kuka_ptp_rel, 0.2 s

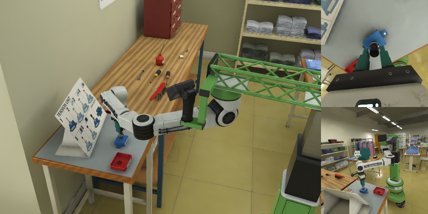R joints -42 85 91 80 -85 -89 162, 873 0 99, 0 0 -100, -34 -94 0, 31. Torso joints 446. Base. Camera 154 1249 1171, 30 -78 -54, -93 -38 3

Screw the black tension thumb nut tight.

PTP_REL {A1 -0.17, A2 -0.48, A3 -0.50, A4 -0.08, A5 0.16, A6 -0.15, A7 -24.13}
SET_torso({t1 1.0})
